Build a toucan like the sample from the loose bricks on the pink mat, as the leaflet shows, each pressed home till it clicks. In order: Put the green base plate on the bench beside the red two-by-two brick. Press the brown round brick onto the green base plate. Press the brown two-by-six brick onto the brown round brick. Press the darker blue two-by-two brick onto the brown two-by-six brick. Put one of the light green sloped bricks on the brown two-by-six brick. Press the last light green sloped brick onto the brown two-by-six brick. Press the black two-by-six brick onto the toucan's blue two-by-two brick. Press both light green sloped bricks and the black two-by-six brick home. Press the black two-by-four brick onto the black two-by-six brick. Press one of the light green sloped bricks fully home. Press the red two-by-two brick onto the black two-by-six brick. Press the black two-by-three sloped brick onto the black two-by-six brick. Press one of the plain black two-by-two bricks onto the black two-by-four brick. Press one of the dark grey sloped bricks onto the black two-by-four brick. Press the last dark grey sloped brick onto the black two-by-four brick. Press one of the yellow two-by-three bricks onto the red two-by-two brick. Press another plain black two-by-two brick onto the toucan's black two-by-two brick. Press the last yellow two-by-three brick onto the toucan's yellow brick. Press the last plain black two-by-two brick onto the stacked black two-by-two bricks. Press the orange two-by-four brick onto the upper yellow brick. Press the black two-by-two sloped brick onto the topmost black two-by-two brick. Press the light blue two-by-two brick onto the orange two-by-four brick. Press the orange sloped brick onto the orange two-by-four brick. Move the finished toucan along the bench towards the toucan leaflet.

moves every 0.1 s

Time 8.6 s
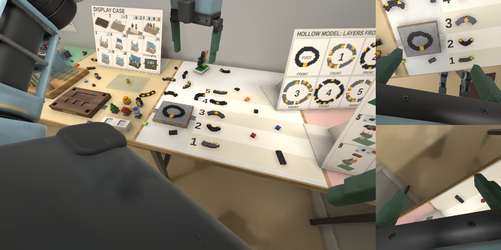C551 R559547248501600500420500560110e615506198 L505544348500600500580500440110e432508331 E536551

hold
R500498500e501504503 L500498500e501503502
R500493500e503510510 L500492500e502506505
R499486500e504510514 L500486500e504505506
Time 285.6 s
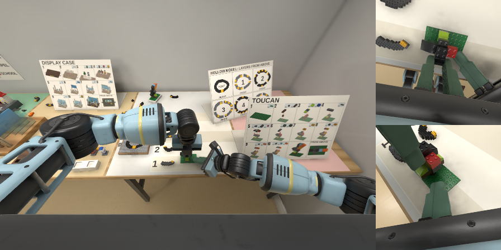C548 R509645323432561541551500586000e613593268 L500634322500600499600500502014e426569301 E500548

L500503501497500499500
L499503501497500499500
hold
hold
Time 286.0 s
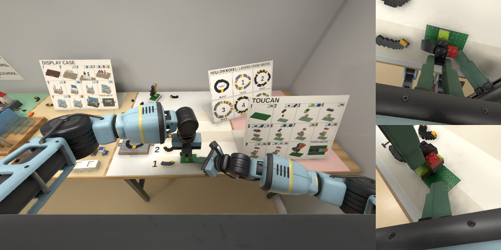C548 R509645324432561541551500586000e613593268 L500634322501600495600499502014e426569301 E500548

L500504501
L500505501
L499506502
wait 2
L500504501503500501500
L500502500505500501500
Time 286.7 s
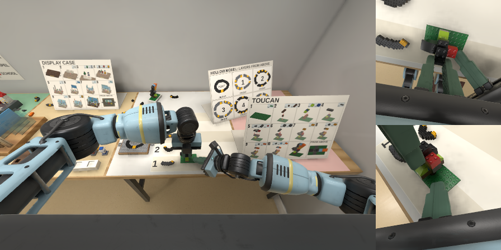C548 R509645324432561541551500586000e613593268 L500634322501600497600500502014e426569301 E500548

L500501501
hold
L500501501501500500500
hold
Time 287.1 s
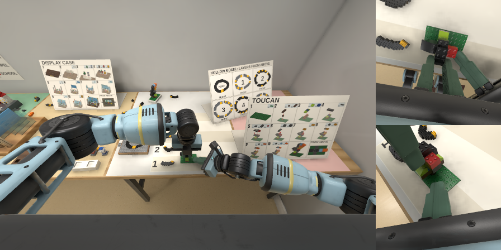C548 R509645323432561541551500586000e613593268 L500634321500600500600500502014e426569300 E500548

hold
L500500501
L500499500
hold
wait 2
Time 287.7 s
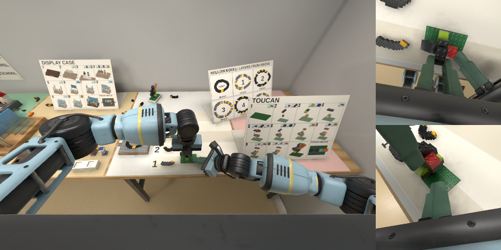C548 R509645323432561541551500586000e613593268 L500634321500600500600500502014e426569300 E500548

hold
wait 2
L500501500
hold
hold
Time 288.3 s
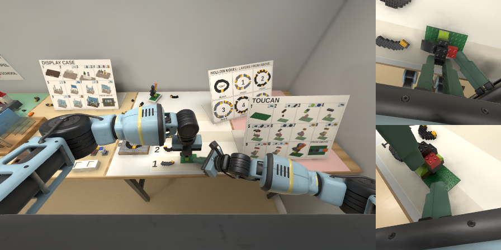C548 R509645323432561541551500586000e613593268 L500634321500600500600500502014e426569300 E500548

hold
L499502501499500500500
L499504502498500500500
L499505502497500500500
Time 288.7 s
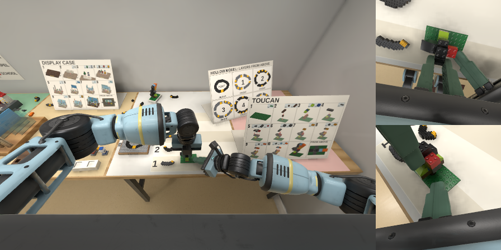C548 R509645324432561541551500586000e613593268 L500634322501600498600499501014e426569301 E500548

L499506502498500499500
L499507502498500499500
L498508502
hold
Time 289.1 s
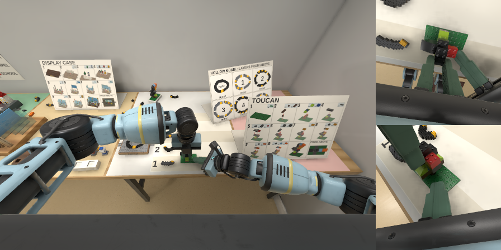C548 R509645324432561541551500586000e613593269 L500634322502600496600498501014e426570301 E500548

hold
R501507499 L498509503
R501508499 L498510503499500500500
hold
hold
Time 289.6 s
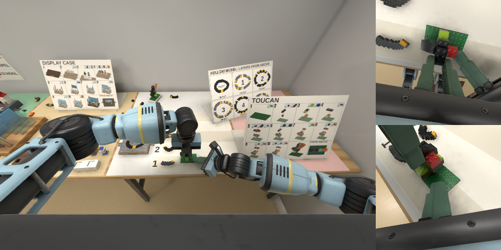C548 R509645324432560541552499586000e613593269 L500634322502600495600498501014e426570301 E500548

hold
hold
L498510503501499500500
hold
L498509503501500500500
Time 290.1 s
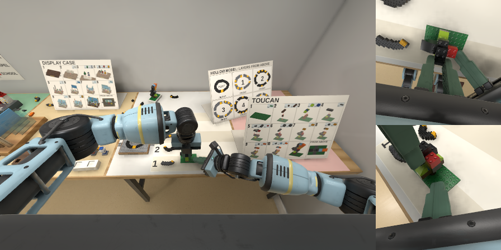C548 R509645324432560541552499586000e613593268 L500634322502600496600498502014e426570301 E500548

hold
hold
hold
L498509503499500501500
L497509503498500501500
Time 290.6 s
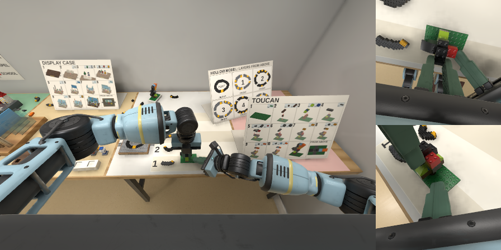C548 R509645324432560541552499586000e613593268 L500634322502600495600499501014e426570301 E500548

L497510502498500500500
L497510502
L498510502499499501500
hold
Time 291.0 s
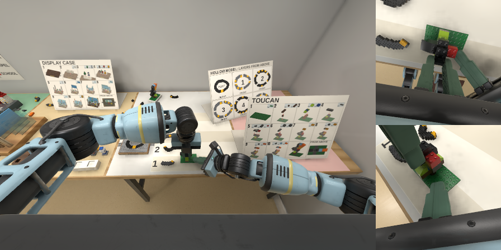C548 R509645324432560541552499586000e613593268 L500634322502600494600498502014e426570301 E500548

hold
L497510502500500500500
L497510502500500499500
hold
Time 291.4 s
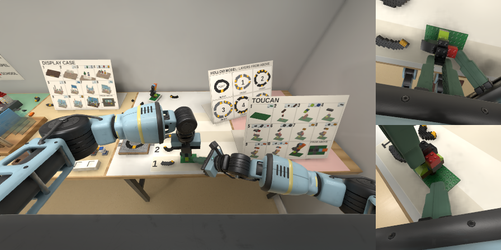C548 R509645324432560541552499586000e613593268 L499634322503600495600497501014e425570301 E500548

L498510503500499500500
hold
L498510502500500500500
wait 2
L498510503500500501500
L497511503500500502500
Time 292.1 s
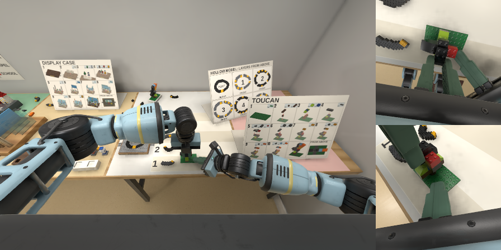C548 R509645324432560541552499586000e613593268 L500634322503600495600497501014e425570301 E500548

hold
L497511503501499502500
hold
L497511503500500502500
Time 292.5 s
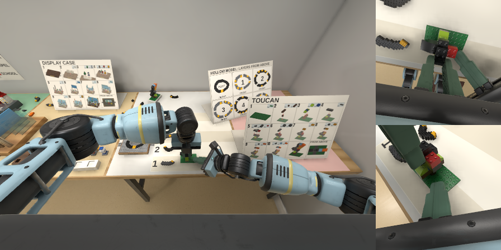C548 R509645324432560541552499586000e613593268 L500634322502600496600499502014e426570301 E500548

hold
hold
L497511503502499501500
L497510503504499502500
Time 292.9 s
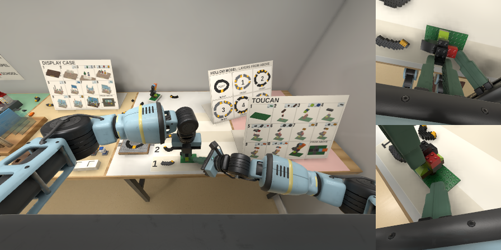C548 R509645324432560541552499586000e613593268 L500634322501600496600499501014e426570301 E500548

L497510503504500502500
L497509503504500502500
hold
hold
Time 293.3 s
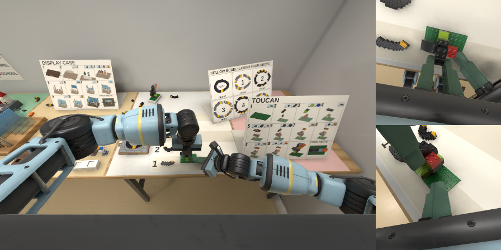C548 R509645324432560541552499586000e613593268 L500634322500600501600500501014e426569301 E500548

hold
L498504501
L499501500499499500510
L500500500
L500500500
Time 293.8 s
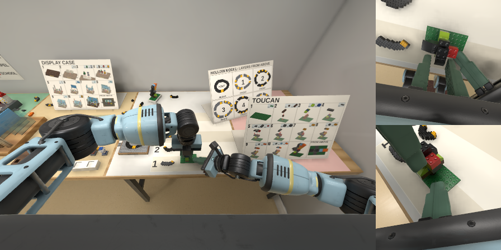C548 R509645323432560541551500586000e613593268 L500634321500600500600500502024e426569300 E500548

hold
L500500500
L500495500
L500489500e500491503
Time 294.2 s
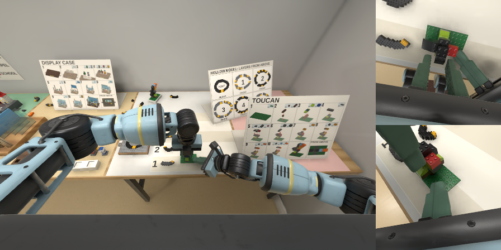C548 R509645323432560541551500586000e613593268 L500633321500600500600500502024e426569300 E500548

L500486501
L500486500499500500476
L500487500
L500490499
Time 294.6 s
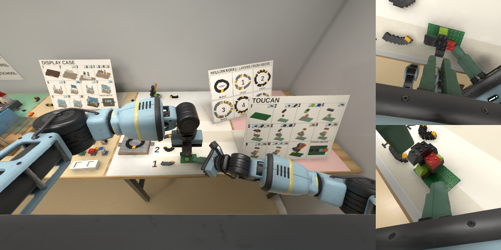C548 R509645323432560541551500586000e613593268 L500626321500600500600500502003e425565301 E500548

L500495500
hold
hold
hold
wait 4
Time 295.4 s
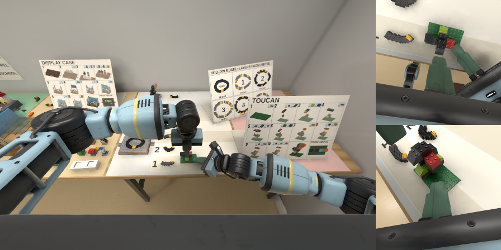C548 R509645323432560541551500586000e613593268 L500625321500600500600500502000e425564302 E500548

L500507506500501500500
L500512511
L500514511
L500512509
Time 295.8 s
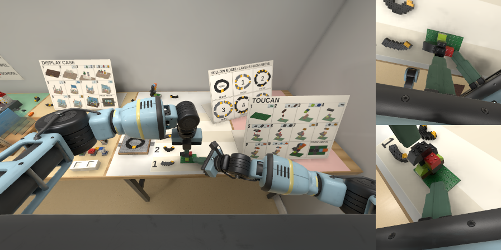C548 R509645323432560541551500586000e613593268 L500629324500600500600500501000e426566301 E500548

L500510505
L500508502
L500505501
hold
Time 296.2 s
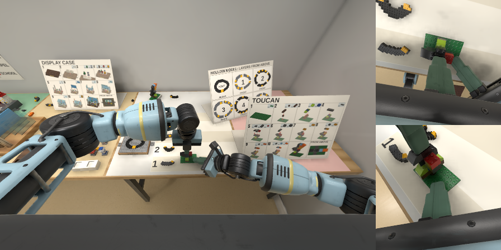C548 R509645323432560541551500586000e613593268 L500632326500600500600500501000e427567301 E500548

hold
L500502500
L500504500
L500504499
L499505499
hold
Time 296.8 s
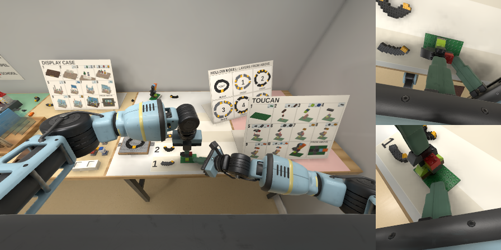C548 R509645324432560541551500586000e613593268 L500632325500600500600500501000e427568301 E500548

hold
L499506500
L500507500
hold
L499508500
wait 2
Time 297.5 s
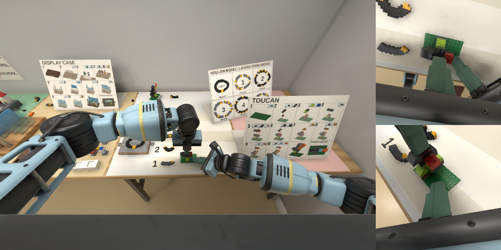C548 R509645324432560541551500586000e613593268 L500632326500600500600500501000e427568301 E500548

hold
L499509500
hold
L499510499
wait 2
L498507500
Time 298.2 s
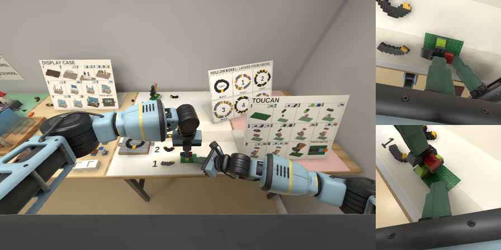C548 R509645324432560541551499586000e613593268 L500632325500600500600500501000e427568301 E500548

L498505500
L498504500
L498503500
hold
